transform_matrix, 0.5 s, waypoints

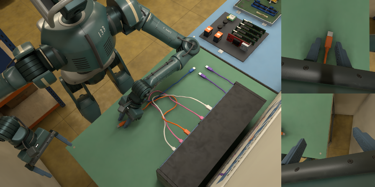R 372 -329 1031, 47 22 -85, 44 -90 0, 110. L 336 -51 866, -2 -57 -82, -100 3 0, 34. Base. Camera 737 -155 1807, -43 23 -87, 60 79 -9
right matrix: 0.768 0.435 0.470 0.372 0.373 -0.900 0.224 -0.329 0.521 0.004 -0.854 1.031; gripper: 0.110
left matrix: -0.022 -1.000 -0.015 0.336 -0.822 0.027 -0.569 -0.051 0.569 0.000 -0.822 0.866; gripper: 0.034
base: 0.000 0.000 0.000

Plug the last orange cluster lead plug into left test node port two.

right matrix: 0.768 0.435 0.470 0.372 0.373 -0.900 0.224 -0.328 0.521 0.003 -0.854 1.032
left matrix: -0.020 -1.000 -0.013 0.336 -0.822 0.024 -0.569 -0.053 0.569 -0.001 -0.822 0.864; gripper: 0.000
